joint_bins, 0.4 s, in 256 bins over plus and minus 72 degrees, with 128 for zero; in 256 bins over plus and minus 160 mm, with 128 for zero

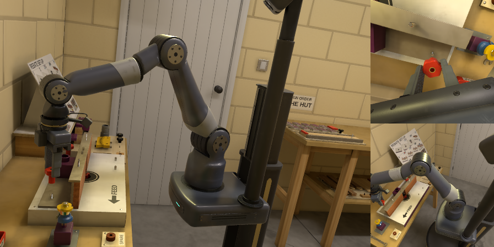R joints -16 43 64 0 74 -10, 579 147 133, 0 0 -100, -43 90 0, 35. Torso joints 485. Base. Camera 540 1042 542, -33 -91 -26, -94 30 15

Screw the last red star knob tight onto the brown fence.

128 131 130 128 123 123 60 128 128 128 128
